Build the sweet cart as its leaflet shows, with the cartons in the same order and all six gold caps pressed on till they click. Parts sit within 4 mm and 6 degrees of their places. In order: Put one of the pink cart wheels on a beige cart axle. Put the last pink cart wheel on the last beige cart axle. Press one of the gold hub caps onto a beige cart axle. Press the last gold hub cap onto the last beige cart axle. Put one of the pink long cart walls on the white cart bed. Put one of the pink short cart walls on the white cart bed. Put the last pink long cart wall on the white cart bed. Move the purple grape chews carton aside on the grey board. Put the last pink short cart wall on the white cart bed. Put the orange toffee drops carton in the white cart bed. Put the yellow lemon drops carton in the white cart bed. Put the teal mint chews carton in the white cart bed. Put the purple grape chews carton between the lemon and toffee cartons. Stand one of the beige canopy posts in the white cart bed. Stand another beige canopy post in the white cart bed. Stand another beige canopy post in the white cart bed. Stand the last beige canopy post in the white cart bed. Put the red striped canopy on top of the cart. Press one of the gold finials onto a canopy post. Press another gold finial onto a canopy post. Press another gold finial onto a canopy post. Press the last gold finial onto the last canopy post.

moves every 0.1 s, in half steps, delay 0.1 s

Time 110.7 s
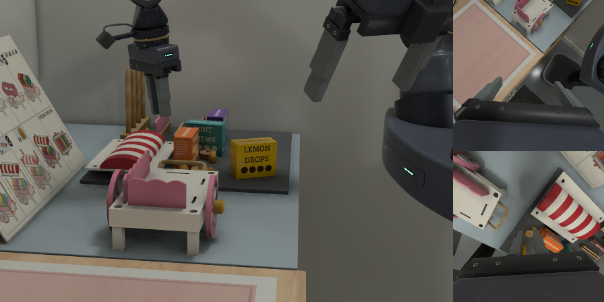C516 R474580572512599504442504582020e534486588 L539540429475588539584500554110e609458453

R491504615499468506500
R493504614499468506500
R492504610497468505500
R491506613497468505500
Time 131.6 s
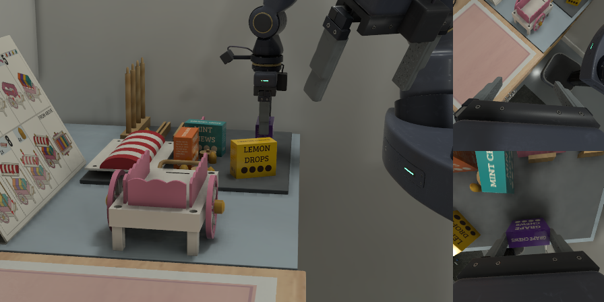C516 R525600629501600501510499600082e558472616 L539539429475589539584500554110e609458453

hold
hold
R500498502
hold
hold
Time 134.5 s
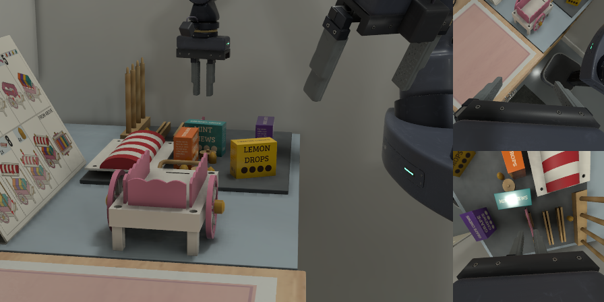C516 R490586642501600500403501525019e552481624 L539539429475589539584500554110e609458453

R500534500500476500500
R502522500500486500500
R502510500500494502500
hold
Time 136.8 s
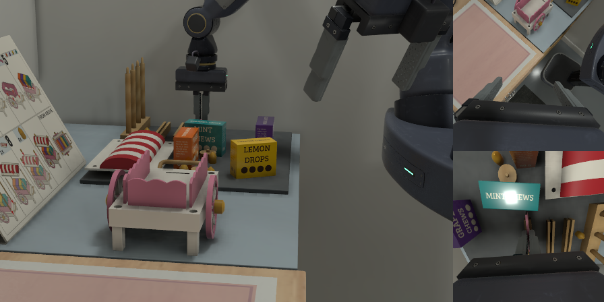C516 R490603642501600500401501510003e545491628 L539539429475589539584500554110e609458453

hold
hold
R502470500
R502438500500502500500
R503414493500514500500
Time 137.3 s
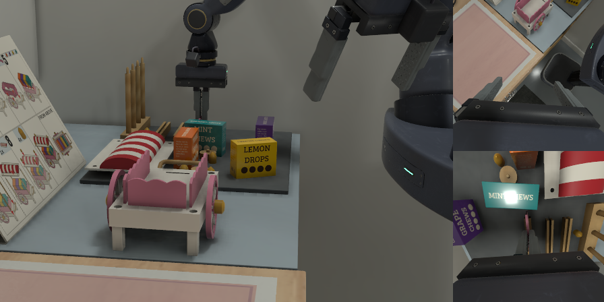C516 R490599642501600500401501510003e546489628 L539539429475589539584500554110e609458453

R502404484500528500500
R499396466500538500500
R500404447500538500500
R499414429500540500500
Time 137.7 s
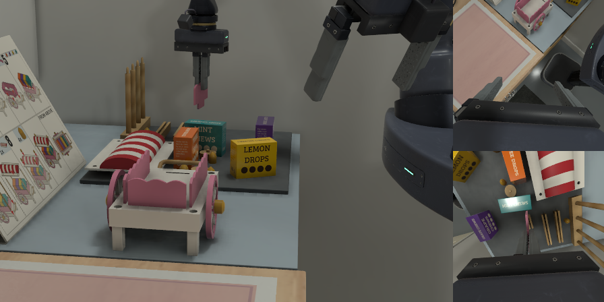C516 R490581639500600500404500528003e553479623 L539539429475589539584500554110e609458453

R498428417500540498500
R496444406500538498500
R494454396500538500500
R496468395500538500500
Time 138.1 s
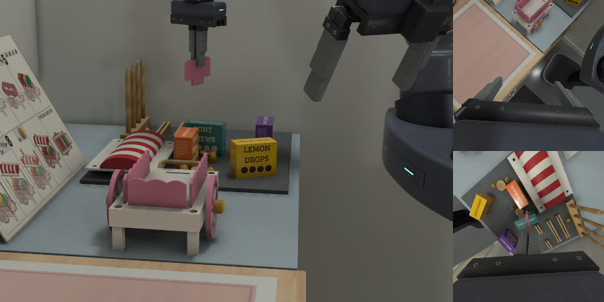C516 R488564618500600500418500558003e558470614 L539539429475589539584500554110e609458453

R496476393498538500500
R496482391498538500500
R498488391500540500500
R497492387500540500500
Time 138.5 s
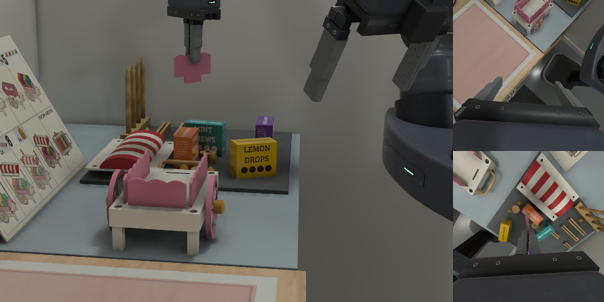C516 R487559594500600500438500579003e558467605 L539539429475589539584500554110e609458453

R495496387500538500500
R496502389498538500500
R496508389498540500500
R496516391500540500500
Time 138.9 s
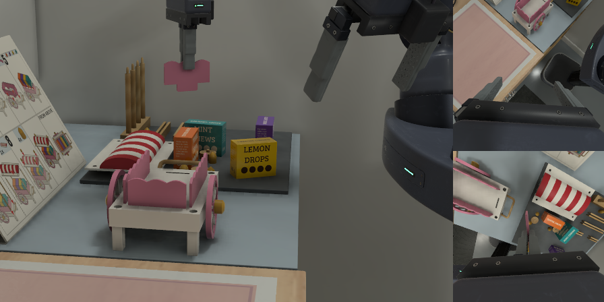C516 R486559570500600500464500593003e554467593 L539540429475589539584500554110e609458453

R496526391500540500500
R496542404498538502500
R497560413498538502500e473530427
R499574441500536502500
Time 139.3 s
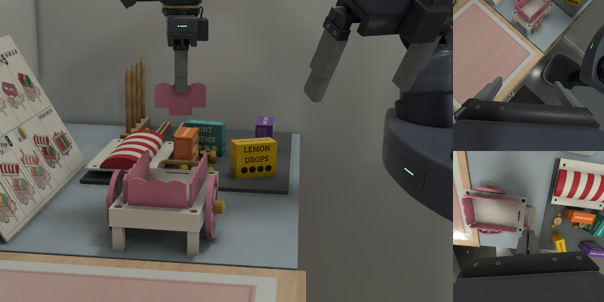C516 R485566547500600500492500600003e549471579 L539540429475589539584500554110e609458453

R501580464500532500500
R500570488498520500500
R500552500
R503534504
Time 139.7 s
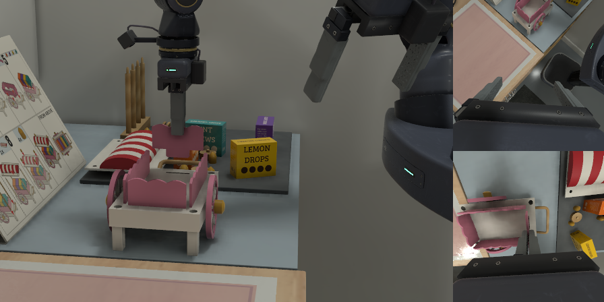C516 R484582540500600500511499599003e543478568 L539540429475589539584500554110e609458453

R502524502
R502512502
hold
hold
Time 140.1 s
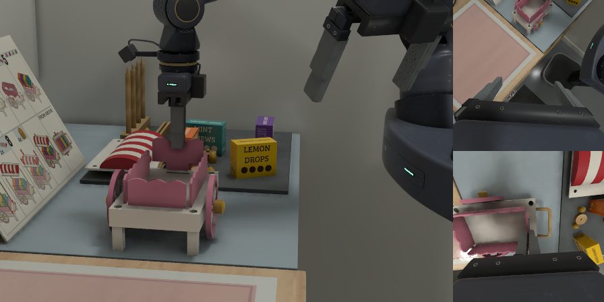C516 R484587540500600500511500599003e541481567 L539540429475588539584500554110e609458453

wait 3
R501498504
hold
R503498504
hold
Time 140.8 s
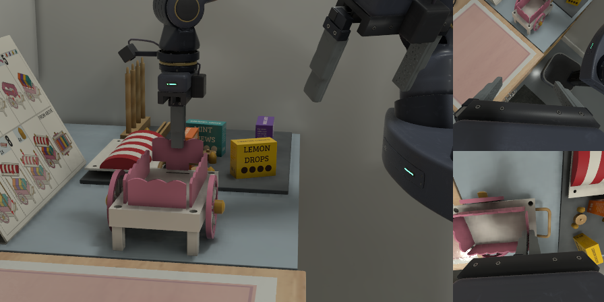C516 R484587540500600500511500599003e541480567 L539540429475588539584500554110e609458453

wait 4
R502500502
R500504500
R500506500
R502508502
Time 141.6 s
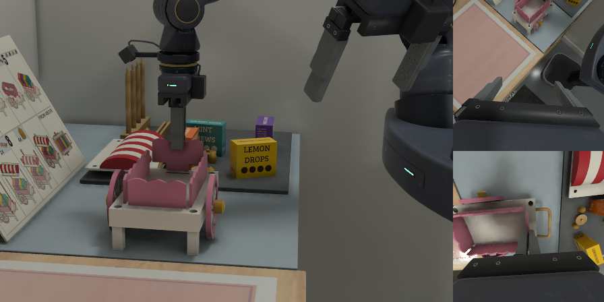C516 R484587540500600500511500599003e541481567 L539540429475588539584500554110e609458453

R502508502
R502508502
R502508502
R502510502
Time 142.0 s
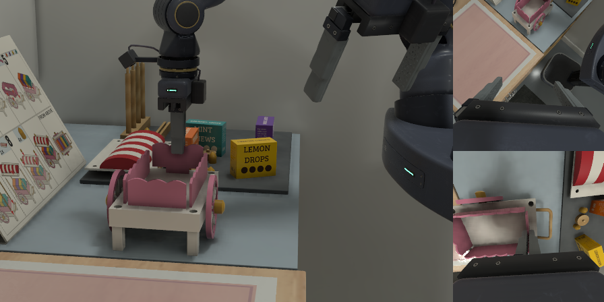C516 R484589540500600500511500599003e540482567 L539540429475588539584500554110e609458453

R500510502
R500510502
R502506502
hold
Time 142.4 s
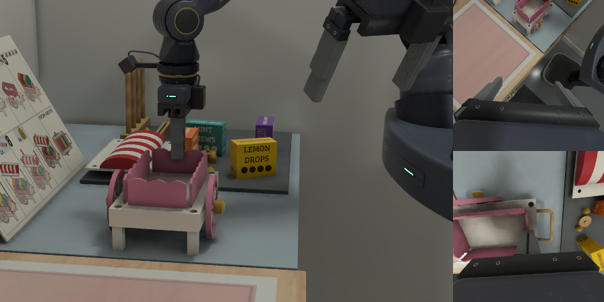C516 R484592540500600500511500599003e539483566 L539540429475588539584500554110e609458453

hold
R502502502500500500510
hold
hold
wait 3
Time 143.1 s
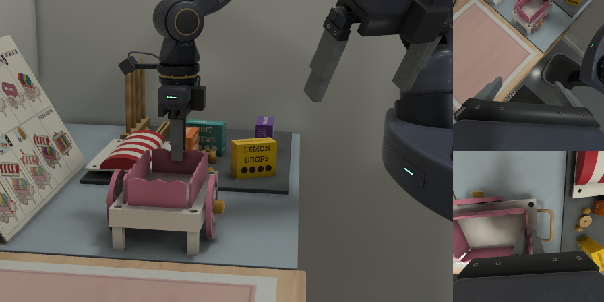C516 R484592540500600500511500599013e539483566 L539540429475588539584500554110e609458453

hold
hold
R502468502
R503442506500500500540
R501440522500500500540
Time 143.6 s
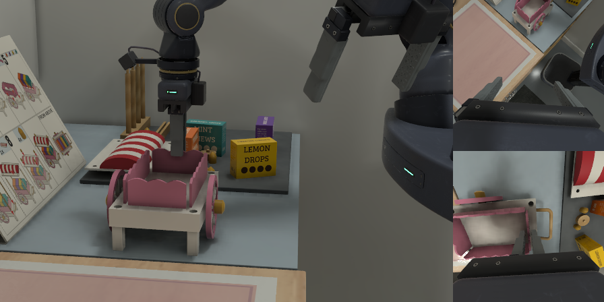C516 R484588540500600500511500599013e540482566 L539540429475588539584500554110e609458453

R501456544500500500540
R501470575500500500540
R500484595500500500540
R502496605500500500540
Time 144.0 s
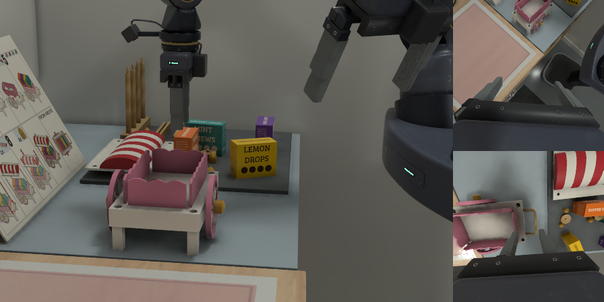C516 R484579552500600500511500599051e544476573 L539540429475588539584500554110e609458453

R502502605500500500540
R500506607500500500540
R499510603500500500527
R501514601
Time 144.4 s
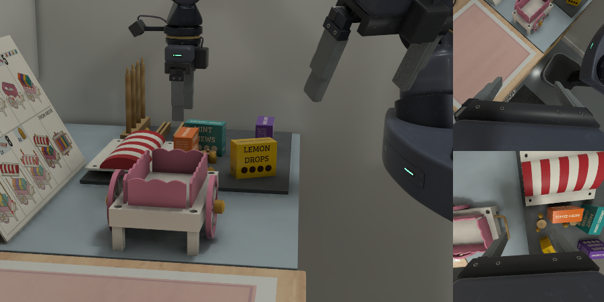C516 R484580574500600500511500599097e545474586 L539539429475588539584500554110e609458453

R501518603
R502526593
R502532583
R501530550
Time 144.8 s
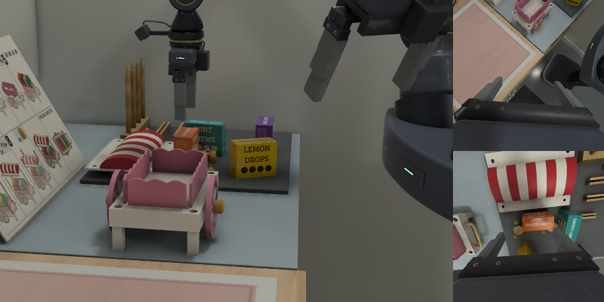C516 R484585595500600500511500599102e544475596 L539539429475588539584500554110e609458453

R502526524
R501516508
hold
hold
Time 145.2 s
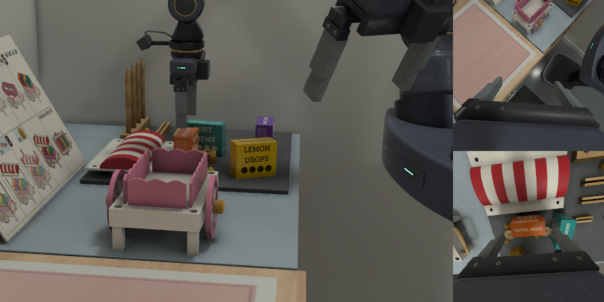C516 R484590600500600500511500599102e542478599 L539539429475589539584500554110e609458453

hold
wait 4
R504514499
R504530499
R502546500
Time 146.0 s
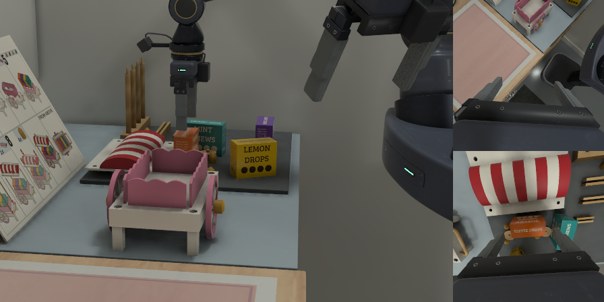C516 R484592600500600500511500599102e542479599 L539539429475589539584500554110e609458453

R502550500
R502534500
hold
hold
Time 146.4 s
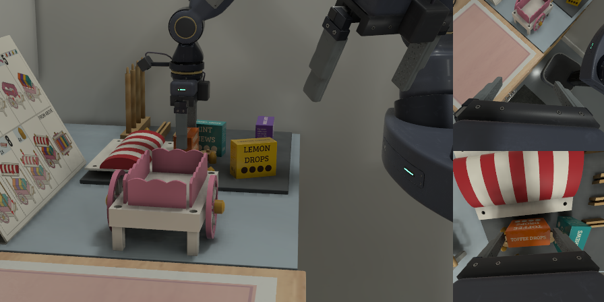C516 R484601600500600500511500599102e537484599 L539539429475589539584500554110e609458453

R502498502500502500460
R502498502500500500460
R502498500498500500460
hold
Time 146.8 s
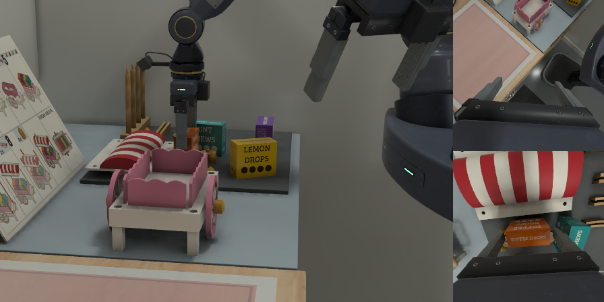C516 R484600600500600500511500599095e537484599 L539539429475589539584500554110e609458453

R502500502500500500460
R502500502500500500490
R502500502500500500490
R502500502500500500490
hold
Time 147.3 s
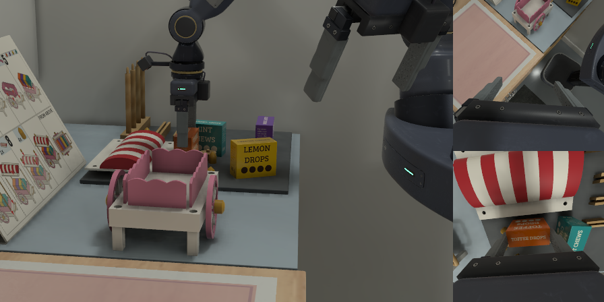C516 R484600600500600499512501599082e537484600 L539539429475589539584500554110e609458453

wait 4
R502472502
R502442500502498500500
R501416494500484502500
R500406488500470500500
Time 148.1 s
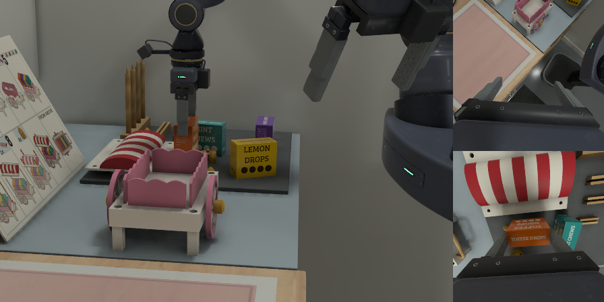C516 R484592600500600500510500600082e540480599 L539539429475589539584500554110e609458453

R500400472500464500500
R499400454500462500500
R499412439500460500500
R497422424500460500500
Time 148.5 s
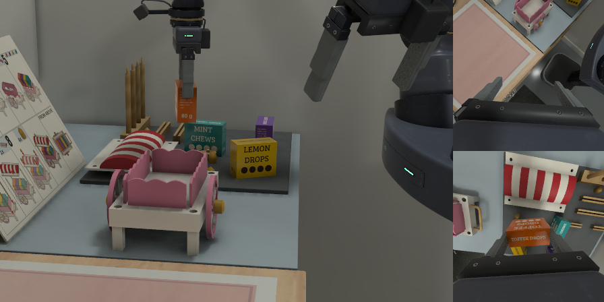C516 R484571592500600500482500598082e549472600 L539539429475589539584500554110e609458453

R497438413500462500500
R498446403500460500500
R499458401500460500500
R499466397500462500500
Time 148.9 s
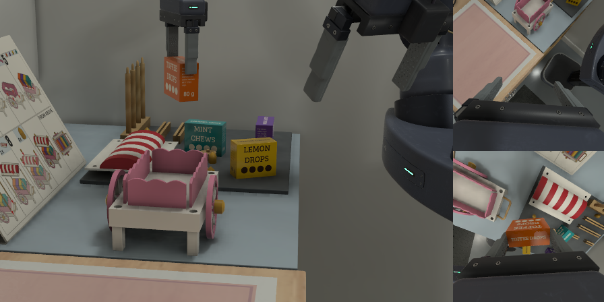C516 R483559573500600500454500589082e552469594 L539539429475589539584500554110e609458453

R498474393500462500500
R498480393500460500500
R496486395500460500500
R498490391498460500500
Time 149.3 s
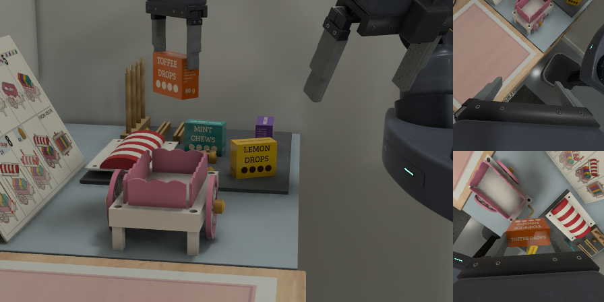C516 R482554553500600500433500574082e549470586 L539540429475589539584500554110e609458453

R498496391498462500500
R496500395500462500500
R498510393500460500500
R497524399500462500500
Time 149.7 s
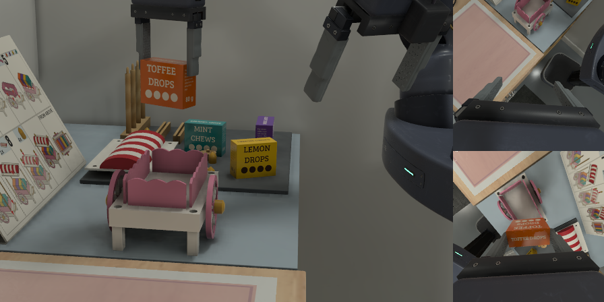C516 R481553529500600500414500551082e543476573 L539540429475589539584500554110e609458453

R498544407498462500500
R500562419498462500500
R498570448498466502500
R500568474498472502500
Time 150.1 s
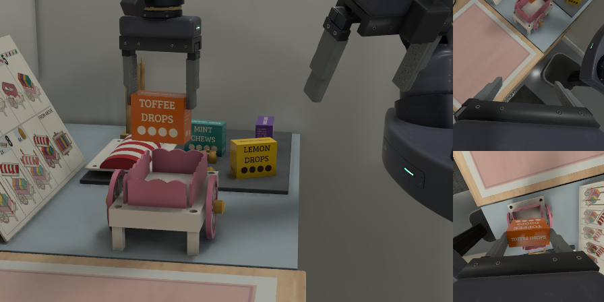C516 R480564507501600500402501521082e538488559 L539540429475589539584500554110e609458453

R501546494498484500500
R502524502500494500500
R502506502
R502500502
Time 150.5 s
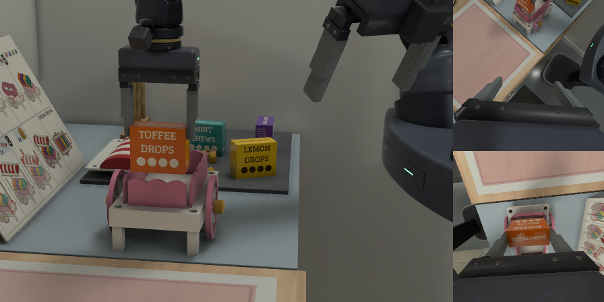C516 R480573505500600500401500511082e535493557 L539540429475589539584500554110e609458453

hold
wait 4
R501502504
R501510506
R501524506
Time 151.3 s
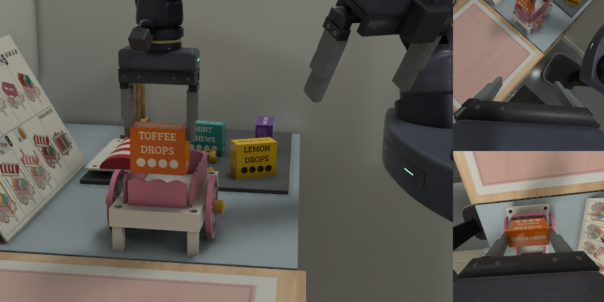C516 R480573505500600500401500511082e535493557 L539540429475588539584500554110e609458453

R503536504
R503540504
R503536504
R502528502
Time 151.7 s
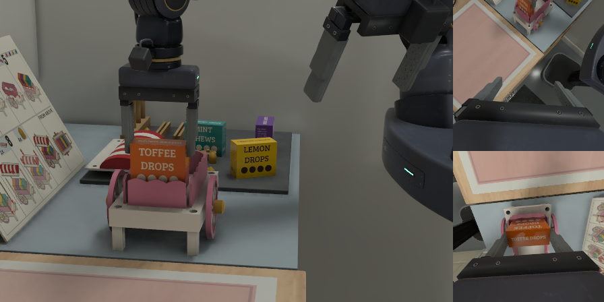C516 R480581505500600500401500511082e533495556 L539540429475588539584500554110e609458453

R502520502
R502510502
hold
hold
